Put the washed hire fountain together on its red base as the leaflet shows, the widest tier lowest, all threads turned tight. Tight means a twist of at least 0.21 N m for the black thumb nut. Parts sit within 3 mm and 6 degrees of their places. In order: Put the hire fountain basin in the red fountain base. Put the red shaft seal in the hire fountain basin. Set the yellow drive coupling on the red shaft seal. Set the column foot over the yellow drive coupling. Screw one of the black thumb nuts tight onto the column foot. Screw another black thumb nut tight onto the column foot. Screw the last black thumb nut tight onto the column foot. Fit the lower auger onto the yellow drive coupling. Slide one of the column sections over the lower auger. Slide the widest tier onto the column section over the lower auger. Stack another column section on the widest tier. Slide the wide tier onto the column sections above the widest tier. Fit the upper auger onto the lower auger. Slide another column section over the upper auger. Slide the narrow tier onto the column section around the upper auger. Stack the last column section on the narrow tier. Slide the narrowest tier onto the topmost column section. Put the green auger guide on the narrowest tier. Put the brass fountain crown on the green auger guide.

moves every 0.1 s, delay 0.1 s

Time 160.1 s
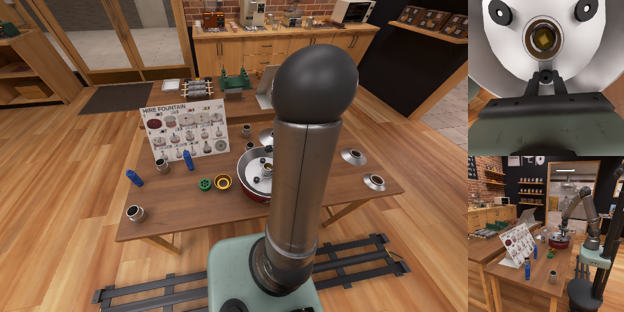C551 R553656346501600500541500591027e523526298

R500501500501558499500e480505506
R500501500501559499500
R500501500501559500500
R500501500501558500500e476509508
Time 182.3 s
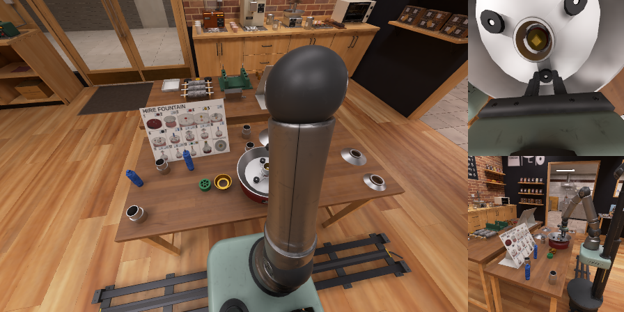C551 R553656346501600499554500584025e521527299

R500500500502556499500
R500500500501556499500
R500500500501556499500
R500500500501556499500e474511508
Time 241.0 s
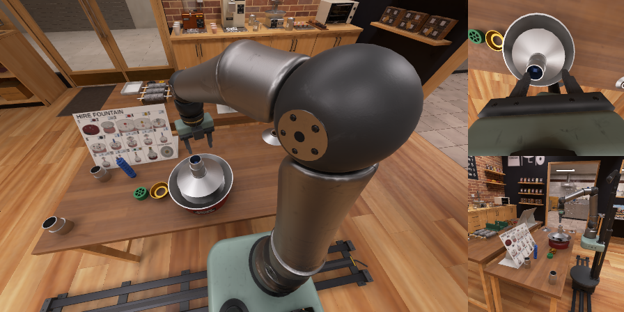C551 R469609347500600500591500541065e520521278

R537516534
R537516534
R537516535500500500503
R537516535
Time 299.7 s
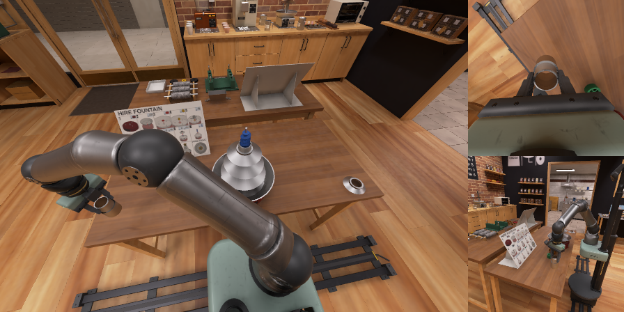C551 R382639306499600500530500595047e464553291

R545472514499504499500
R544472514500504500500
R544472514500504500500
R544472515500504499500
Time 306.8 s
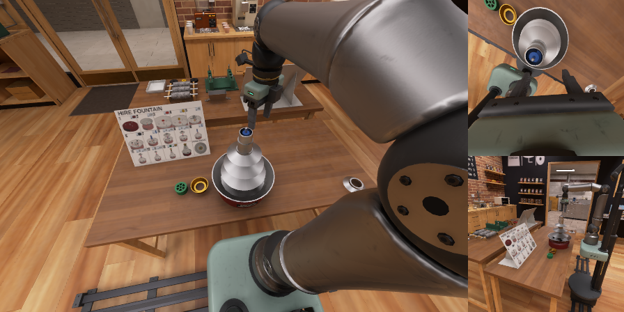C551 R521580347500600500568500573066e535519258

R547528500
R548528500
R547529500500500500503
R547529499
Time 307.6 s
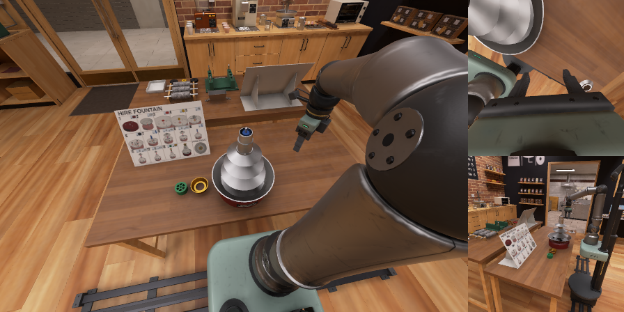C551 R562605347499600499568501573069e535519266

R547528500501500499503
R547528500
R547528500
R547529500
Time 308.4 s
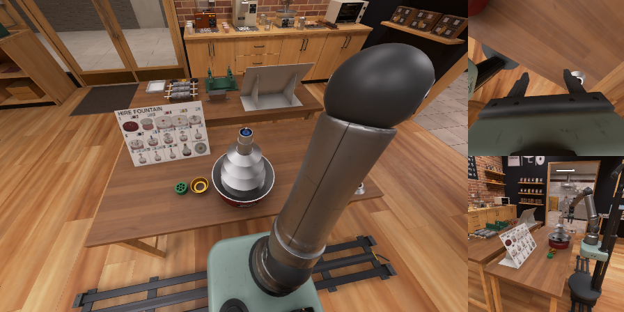C551 R604630347500600500568500573072e543527298

R547528500
R547528500
R547529500
R547529500
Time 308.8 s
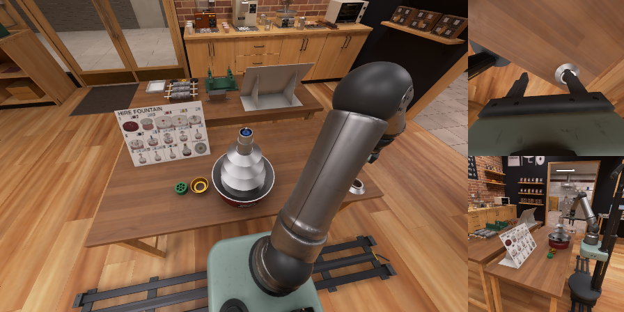C551 R625643347499600500568501573075e557537311

R546528500500500499503e534530518
R542526500e532530515
R536524500e529527510
R523525500e521522507
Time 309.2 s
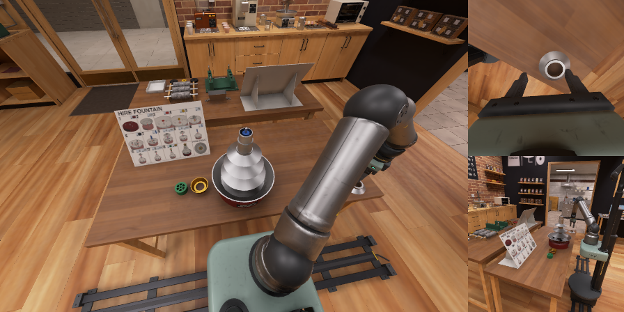C551 R645655347500600499568501573078e572550319

R510528500
R503523501
R501516501
R500508500
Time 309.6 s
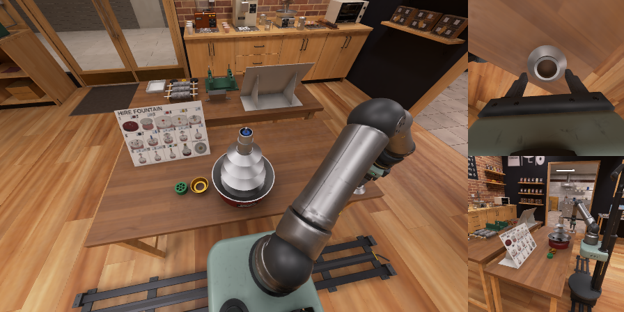C551 R651666347500600499568500573078e580558322

hold
hold
hold
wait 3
R500506501500500500497
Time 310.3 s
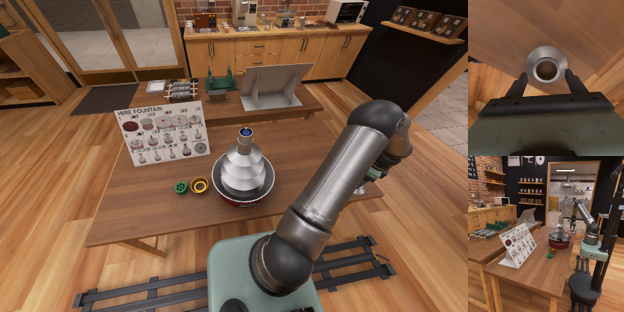C551 R651668347500600500568500573078e580559322

R500512501
R501514500
R500511500
R500507501
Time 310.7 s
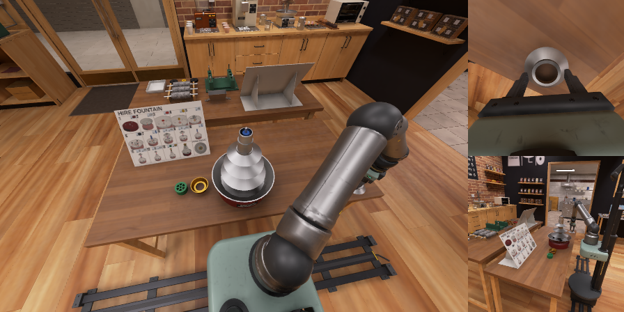C551 R651672347500600499568500573075e582561323

hold
hold
R500499499500500500460
R500500500500500500460
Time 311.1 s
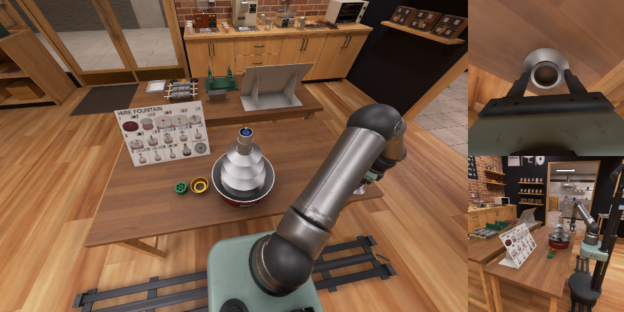C551 R651674347500600500568500573075e582562324

R500500500500500500460
R500500500500500500490
R500500500500500500490
R500500500500500500490
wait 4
R500491500
R499481500
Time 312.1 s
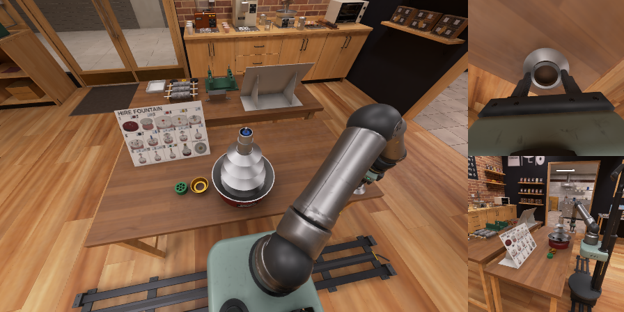C551 R651674347500600500568500573061e582562324

R494474500
R487471500
R474469500e473474494
R463469500e466470493
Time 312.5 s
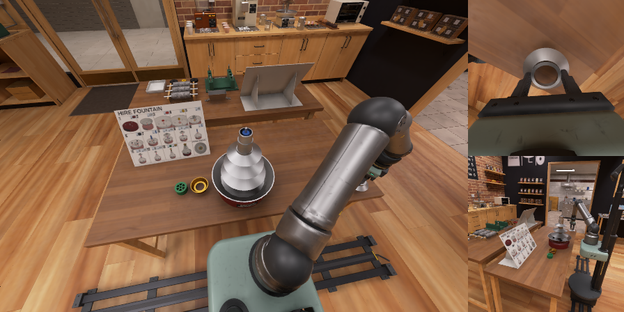C551 R648664347500600500568500573061e577555321

R456469501e463468488
R455469500e463469484
R455468500e463471481
R455468500e464473477
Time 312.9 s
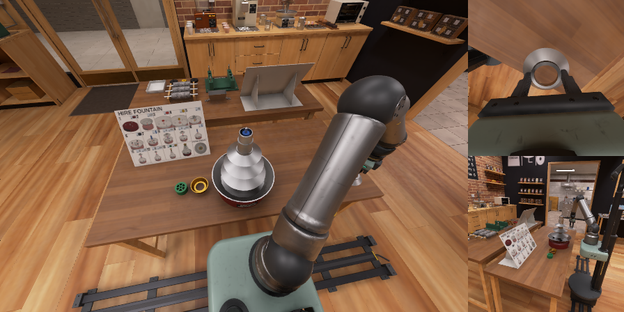C551 R631651347501600500568500573061e562542316

R455468500e466475474
R455468501
R455468501
R455468500
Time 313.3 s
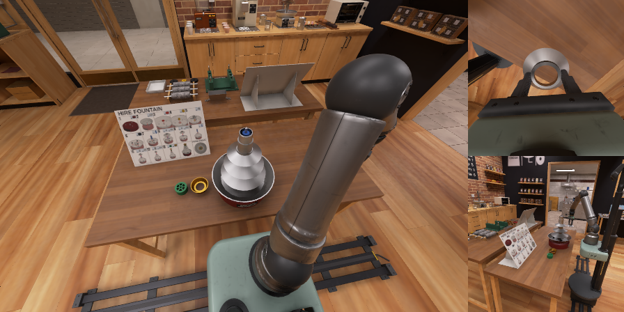C551 R611637347501600500568500573061e547530304

R455468500
R455468500
R455469501
R456469501
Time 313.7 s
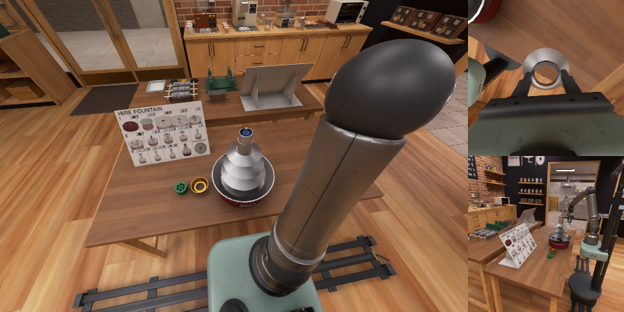C551 R591623347501600500568500573061e537523287

R456468500
R455468500
R455468501
R455468501
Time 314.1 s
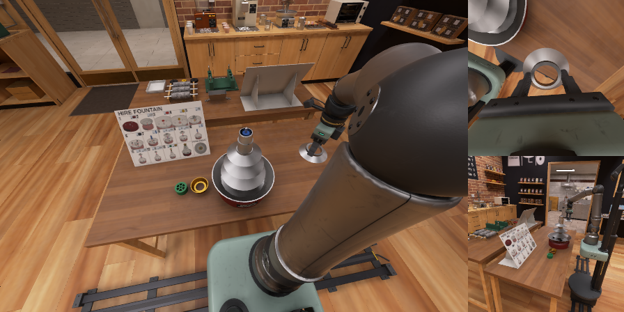C551 R571609347501600500568500573061e535520270

R455468501
R455469500
R455469501
R455469501
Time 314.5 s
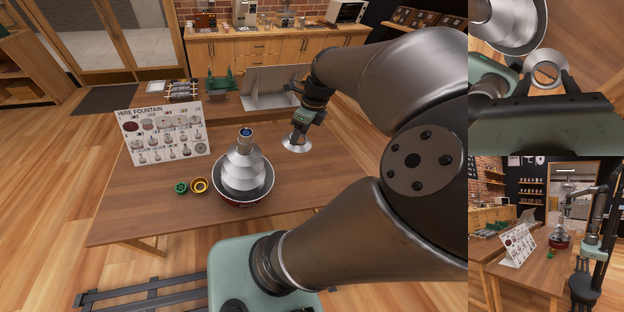C551 R552595347501600500568500573061e536519260

R456468501
R456468500
R455469500
R456470500
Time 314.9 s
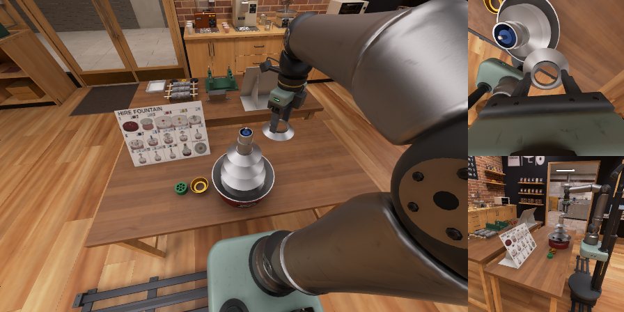C551 R532581347501600500568500573061e536519257

R460472500
R465476500
R472485501
R479497501
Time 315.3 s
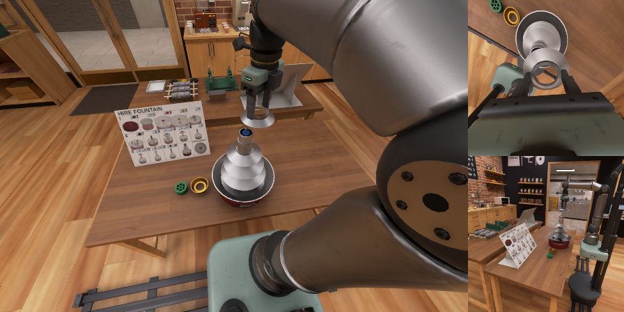C551 R514569347501600500568500573061e534519260

R488512500
R495523500
R499523500
R500516500
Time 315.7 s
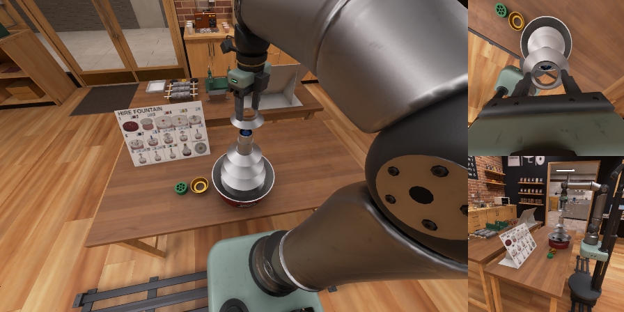C551 R508573347500600500568500573061e533519261

R501508500
hold
hold
hold
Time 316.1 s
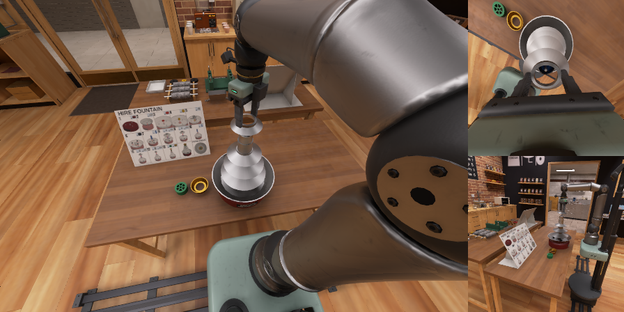C551 R508577348500600500568500573061e533519261

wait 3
R500504500
R500510500500500499500
R500517500
R500520500
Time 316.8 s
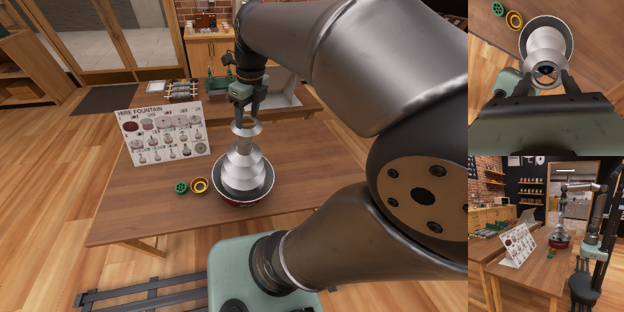C551 R508579347501600500568500573061e533519261

R500518499
R500514500
R500511500
R500510500
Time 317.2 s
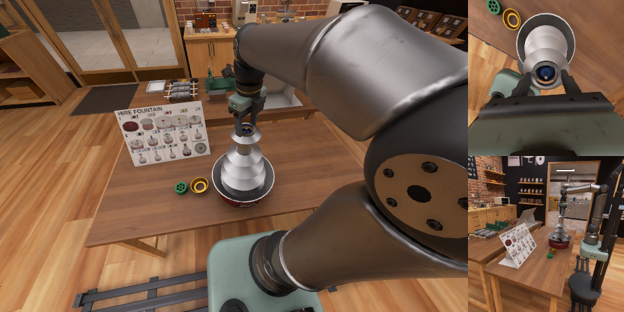C551 R508587348501600500568499573061e533519261

R500510500
R500511500
R500511500
R500510500
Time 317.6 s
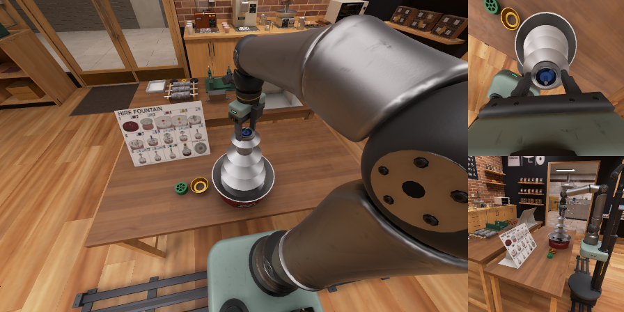C551 R508592347501600500568500573061e533519262

R500509500
R500508500
hold
R500501500
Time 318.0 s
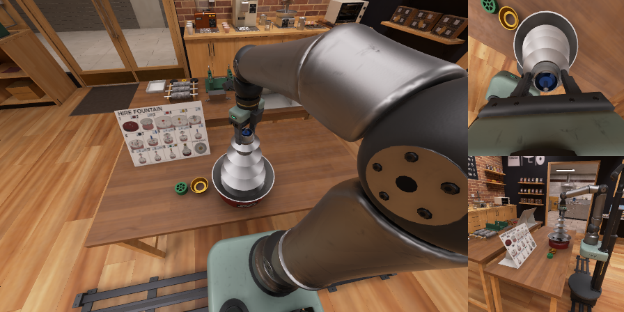C551 R508596347501600500568500573061e533519263

hold
hold
R500501500501500500515
hold
hold
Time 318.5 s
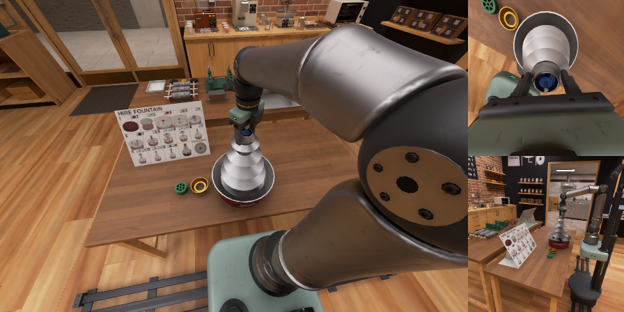C551 R508596347501600500568499573074e533519263

hold
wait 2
R500491500
R500480500
R500471500
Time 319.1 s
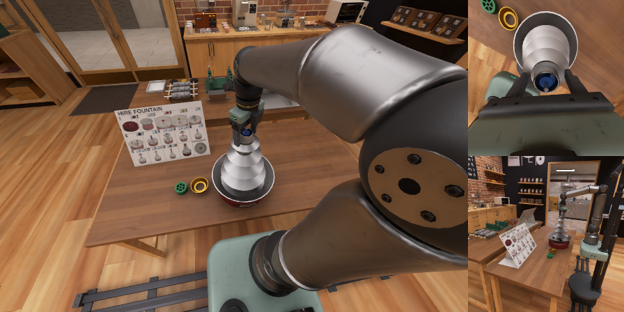C551 R508595347501600500568499573076e533519262

R499467500
R494471500
R486480499499499500500
R472493497499498500500
